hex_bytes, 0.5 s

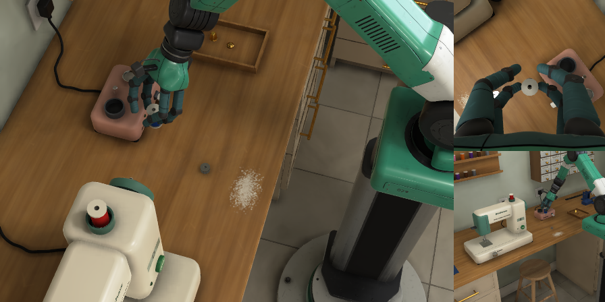R -151 1137 769, -39 87 -31, -62 0 78, 25, tips 18 -21 147, 18 20 146, -18 22 147, -18 -21 147. Camera 1268, 1 86 51, 100 -1 0

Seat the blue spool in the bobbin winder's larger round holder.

775B1A6AE6C980EA19CCF8008008008008008008007F17FD80080D7F8
